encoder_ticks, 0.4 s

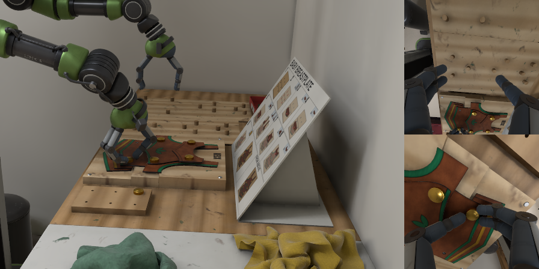R joints 3 -20 94 32 -44 127, 361 -195 3, -1 0 -100, -85 -53 0, 19, tips 0 -18 129, 12 17 130, -12 18 130. L joints -10 -16 108 -4 -52 -173, 419 166 104, -1 -1 -100, 100 -8 -1, 89, tips 0 53 145, 12 -52 147, -12 -53 147. Torso joints 832. Base. Camera 465 -1261 453, 6 94 -33, 100 -5 4
2083,1816,3115,2414,1548,3499,19,0,-18,129,12,17,130,-12,18,130,1932,1861,3278,2000,1453,82,89,0,53,145,12,-52,147,-12,-53,147,832,0,0,2048

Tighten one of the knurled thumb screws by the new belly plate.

2148,1910,3046,2503,1111,2920,23,0,-21,130,12,20,130,-12,20,131,1932,1861,3277,2000,1453,82,89,0,53,145,12,-53,147,-12,-52,147,832,0,0,2048
